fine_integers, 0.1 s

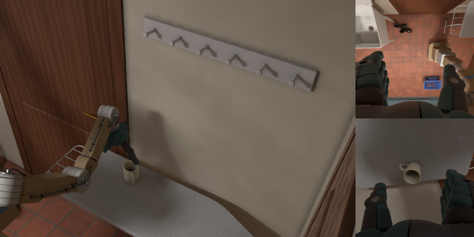R 663 -240 1084, 15 -13 -98, 23 97 -10, 156, tips 0 -96 181, 43 93 184, 14 93 184, -14 93 184, -43 93 184. L 376 616 1575, 0 0 -100, 0 -100 0, 156, tips 0 97 180, 43 -93 183, 14 -93 183, -14 -93 183, -43 -93 183. Camera -400 -1083 2481, 67 35 -66, 49 -87 5
66280,-24013,108393,3366,29552,-1731,15640,0,-9587,18061,4273,9289,18366,1424,9289,18366,-1425,9289,18366,-4273,9289,18366,37647,61552,157456,-31407,55,31,15640,0,9660,18024,4273,-9338,18343,1424,-9338,18343,-1424,-9338,18343,-4273,-9338,18343

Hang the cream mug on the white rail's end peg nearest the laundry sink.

66233,-23827,107368,4792,28318,-2330,15640,0,-9581,18064,4273,9284,18368,1424,9284,18368,-1424,9284,18368,-4273,9284,18368,37663,61535,157458,-31396,45,8,15640,0,9660,18024,4273,-9338,18343,1424,-9338,18343,-1425,-9338,18343,-4273,-9338,18343
